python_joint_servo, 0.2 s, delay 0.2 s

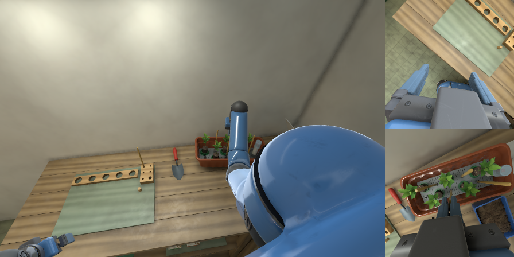R joints 47 34 77 0 -96 -2, 493 -655 276, 18 -18 -97, -71 -71 0, 8. L joints 1 0 133 1 -108 -1, 469 221 312, 42 0 -91, 0 -100 0, 94. Torso joints 825. Base. Camera 95 -52 956, 57 -45 -68, -62 -78 0
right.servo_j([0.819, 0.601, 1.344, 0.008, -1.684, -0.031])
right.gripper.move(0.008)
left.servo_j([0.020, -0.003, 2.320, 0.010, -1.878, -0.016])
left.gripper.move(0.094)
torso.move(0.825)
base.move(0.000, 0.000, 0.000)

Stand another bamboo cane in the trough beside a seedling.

right.servo_j([0.819, 0.599, 1.327, 0.008, -1.665, -0.031])
right.gripper.move(0.000)
